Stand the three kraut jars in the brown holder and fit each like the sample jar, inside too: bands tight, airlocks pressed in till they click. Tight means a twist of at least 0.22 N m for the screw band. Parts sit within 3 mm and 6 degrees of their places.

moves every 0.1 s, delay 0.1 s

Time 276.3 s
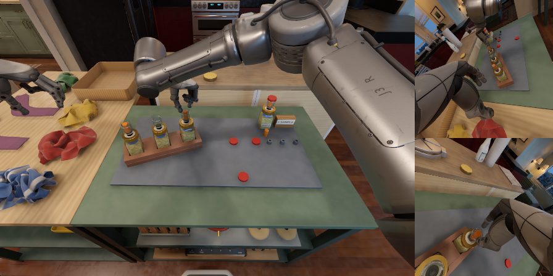C546 R479597383498600497572503570015t515529634i516572636m507547578r489543570e540520328 L381574351500600500415500447067t512491634i525407636m507407635r489457571e349536255 E500546

R503486499t499497500i500503500
R510478500500502500500e503487497
R522471501500503500500
R536476503500505500500
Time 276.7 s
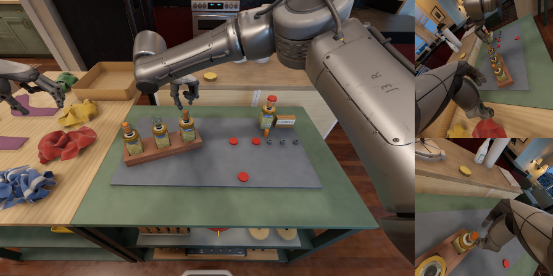C546 R482591383498600498573503568019t515526634i516575636m507547580r489543571e544515327 L381574351500600500415500447067t512491634i525407636m507407635r489457571e349536255 E500546

R549490505500506500500
R555505507500507499500e536499502
R556514507500507499500e535503502
R554519506500507499500e535507501
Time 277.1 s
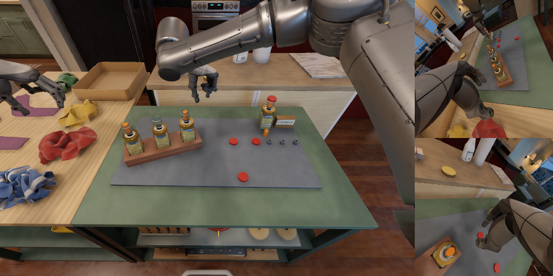C546 R501588386498600498578503562019t515526634i516575636m507547580r489543571e560513327 L381574351500600500415500447067t512491634i525407636m507407635r489457571e348536255 E500546

R553521505500506499500e533510501
R553522505500506499500e533511500
R553521505500507499500e531512500
R553522505500507500500e530513499
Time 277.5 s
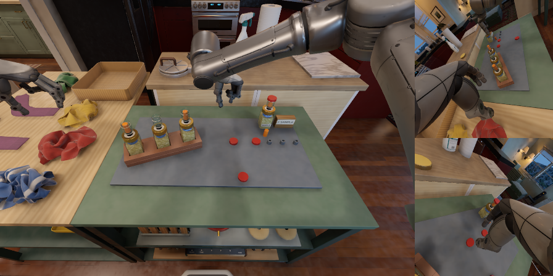C546 R524597389499600498584502554019t515526634i516575636m507547580r489543571e575516327 L381574351500600500415500447067t512491634i525407636m507407635r489457571e348536255 E500546

R553522505501507500500e528513498
R553522506501507499500
R552522506500506499500
R552523506500506499500
